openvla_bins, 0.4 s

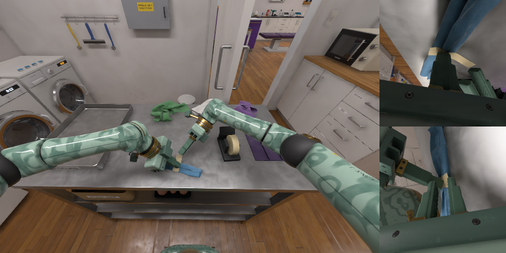R -29 99 508, -62 78 1, 14 10 99, 17. L -51 147 488, 57 58 59, 14 -77 62, 0. Base. Head 0 45. Camera 477, 0 -71 -71

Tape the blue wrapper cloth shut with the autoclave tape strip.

132 122 129 128 128 128 38 128 128 128 128 128 128 1 128 128 128 128 128
